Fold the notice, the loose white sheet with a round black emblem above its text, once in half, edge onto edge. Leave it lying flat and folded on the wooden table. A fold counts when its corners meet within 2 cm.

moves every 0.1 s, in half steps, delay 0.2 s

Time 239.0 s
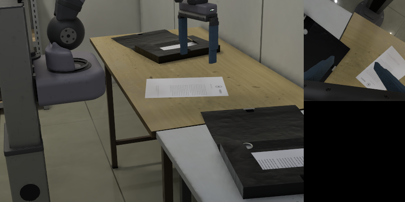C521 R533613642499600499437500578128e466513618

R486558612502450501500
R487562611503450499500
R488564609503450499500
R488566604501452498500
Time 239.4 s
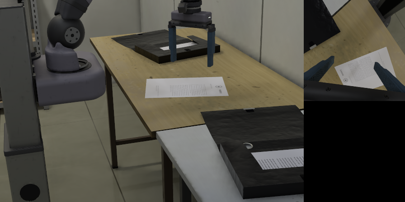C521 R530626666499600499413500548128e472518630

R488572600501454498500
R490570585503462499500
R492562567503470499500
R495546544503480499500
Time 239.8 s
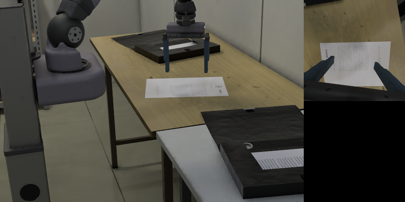C521 R527641688500600499401500515128e478528644

R498532523502490501500
R500518511502496501500
hold
hold
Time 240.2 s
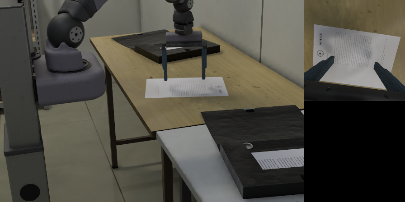C521 R526650696500600500400500502128e480537652

hold
hold
R500508500
R500520500
R501530503
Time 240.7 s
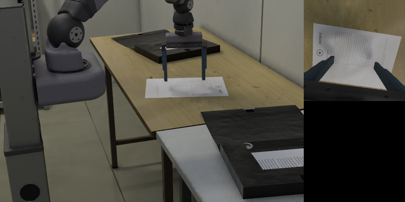C521 R526650697500600500400500502128e480537652

R501530503
R499526502
R500518500
R500514500
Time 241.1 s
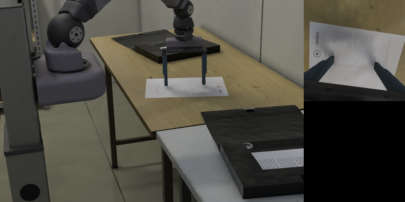C521 R526656697500600500400500502128e482540653

R501514498
hold
hold
R500512500
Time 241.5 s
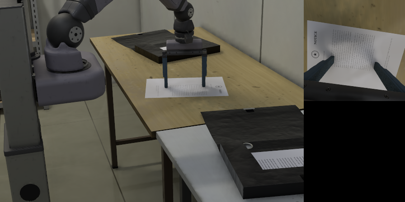C521 R526657697499600500400499502128e482542654

hold
hold
R500512500500500500490
R499512502499500502490
R499512502499500502490
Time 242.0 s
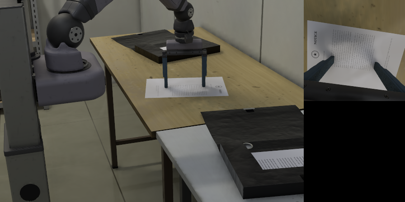C521 R526657697499600500400499502128e482542654

R498512504499500502490
R498512504501500503490
R497512503501500503490
R497512503501500503490
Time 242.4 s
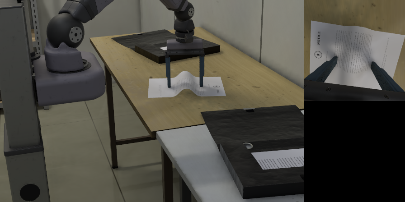C521 R526657698499600500400499502107e483542654

R497512503499498502490
R497512503499498502490
R497512501499500502490
R497512501501500503490
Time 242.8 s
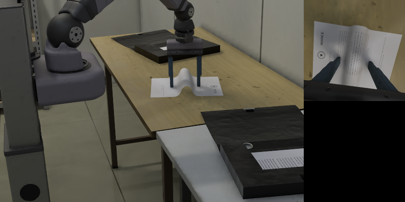C521 R526657698499600500400499502088e483543654

R497512501501500503490
R497506501499500502490
R496500500499500502490
R497492501501500503490
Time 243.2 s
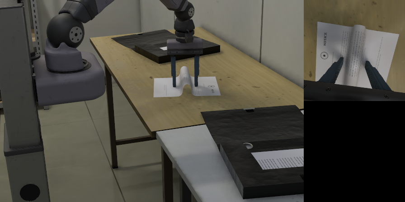C521 R526657699499600500400499502068e483543654

R498484499502500501490
R502472501501500498490
R502468501499500497490
R500480500499500497490
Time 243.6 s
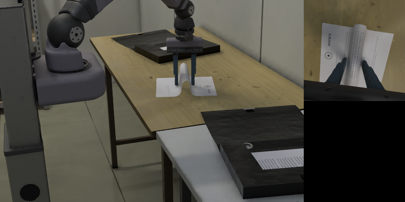C521 R526655699499600500400499502048e482542654

R498494499500500500490
R500500500500500500490
R500500500500500500490
R500500500500500500490
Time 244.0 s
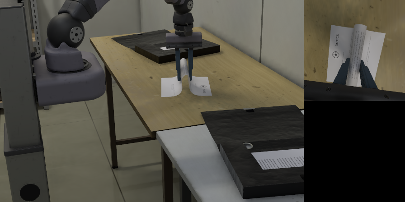C521 R526651699500600500400500502028e481539653

R500500500500500500490
R500500500500500500491
R500500500500500500495
R500500500
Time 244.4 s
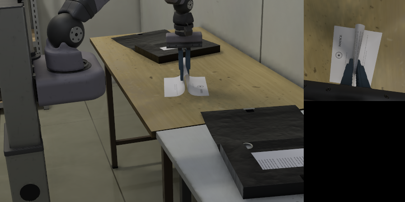C521 R526651699500600500400500502008e481539653

hold
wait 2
R502488501501500494500
R504474500499500487500
R509456500499500478500
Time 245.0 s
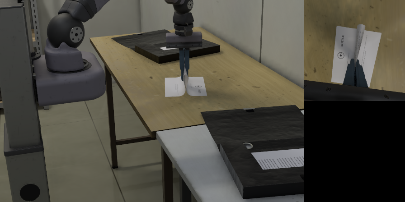C521 R526651699500600500400500502002e481539653

R513448499500500471500
R517442501500500467500
R519442502499500464500
R519450502499500464500
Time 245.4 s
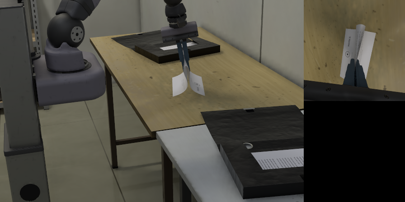C521 R528641699518598500402518502002e474531651

R515464500499500464500
R505480498498500466500
R493494501499500469500
R478510501500500471500
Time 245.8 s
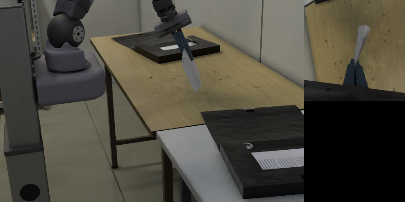C521 R532632699544590499410544502002e466524649

R467520500500500476500
R453528501499500482500
R445534501499500488500
R441542500
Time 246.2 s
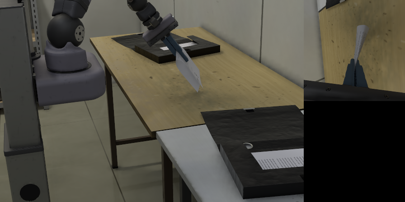C521 R527634699561579499421561501002e460523651

R444548499
R452552498
R461550500
R471542500
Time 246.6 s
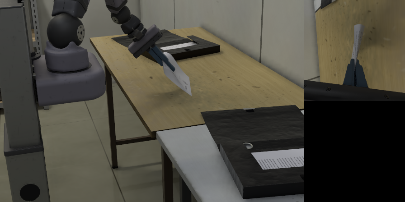C521 R515643699565576499424565501002e455526657

R480532500
R489518500
hold
hold
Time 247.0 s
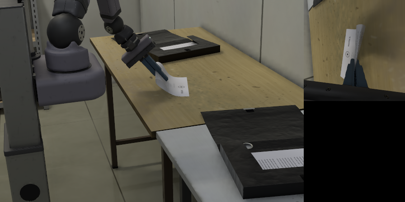C521 R509651699565576499424565501002e453531663

hold
R502500501500500500520
hold
hold
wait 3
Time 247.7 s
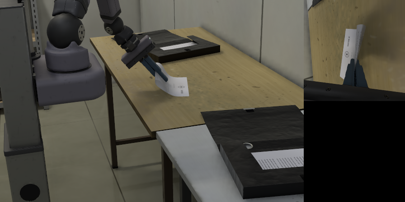C521 R509652699564576499424564501002e453531663

hold
hold
R494500499500500500506
R483498499
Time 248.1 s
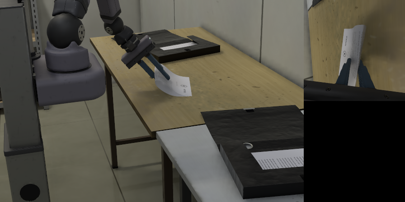C521 R509652699564576499424564501022e453531663

R471496500
R460496502501500503500
R452494500501502507506
R449488501504506511500
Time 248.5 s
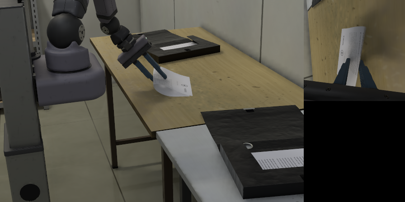C521 R505651699564577499423564501028e451531663

R453484503508514517514
R460478502516524523500
R471478502524538529522
R485482500531556534500
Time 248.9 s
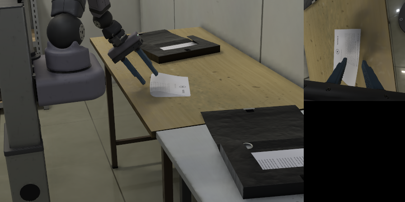C521 R494648700556583499418556510048e447527660

R499490502533570535525
R508494501532582536500
R513498499528590535521
R515502500522592534500
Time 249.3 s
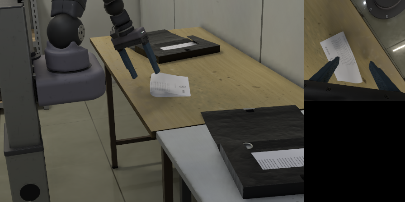C521 R491645699534594499423529556095e450521653

R513506499515586531511
R511508500510578526500
R509510500506564520500
R505510498502548514500
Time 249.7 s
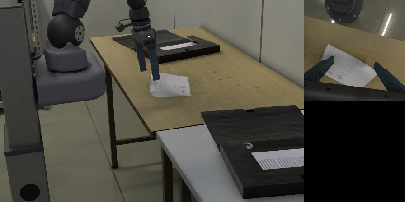C521 R494646699510600499471504596127e459523651

R503508499500528509500
R502504501501512503500
hold
hold
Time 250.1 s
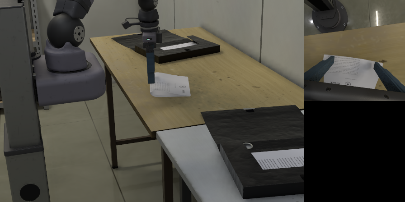C521 R495648699500600500502500600127e464526652

R498508495500498500500
R495518491
R495528491500498500500
R498530495
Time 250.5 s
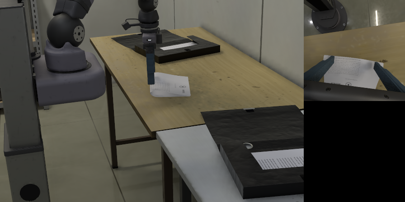C521 R495649699500600500502500600127e464526652

R499528497
R500524500
R500520500
R500514500
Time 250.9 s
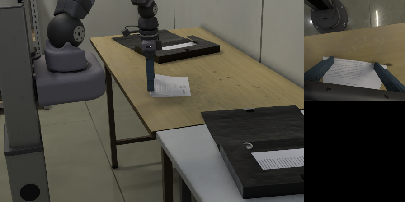C521 R495655698500600500501500600127e466528654

R500510500
R500508500
hold
hold
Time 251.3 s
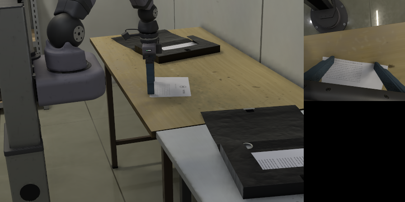C521 R495657698500600500501500600127e467530655

hold
R500496500
R500482500
R500460500
R500440500
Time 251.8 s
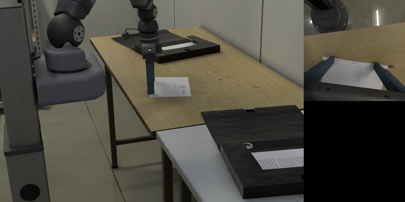C521 R495656698500600499501501600127e466530655

R500426500
R502420501
R502424501
R500434500
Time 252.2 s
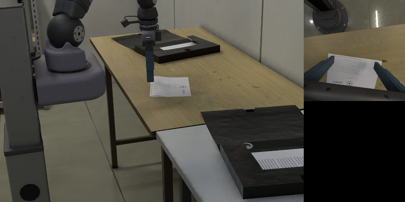C521 R495643698500600500501500600127e463524650

R499454502
R499472502
R500488500
hold
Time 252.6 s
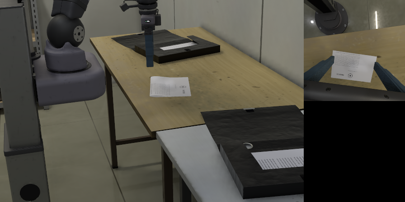C521 R494630698500600500501500600127e460519644

hold
hold
hold
hold
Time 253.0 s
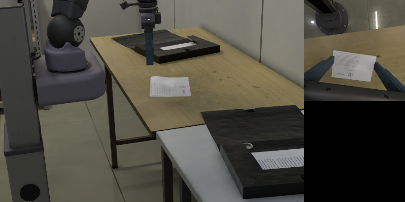C521 R494629698500600500501500600127e459518644

hold
hold
hold
hold
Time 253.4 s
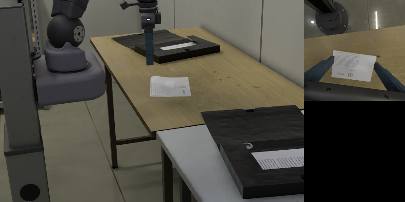C521 R495630698500600500501500600127e459518644

hold
hold
hold
hold
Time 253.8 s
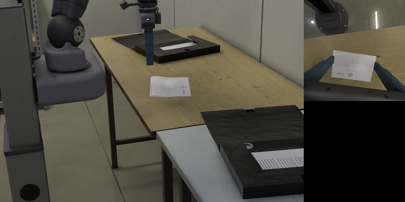C521 R495630698500600500501500600127e459518644

done
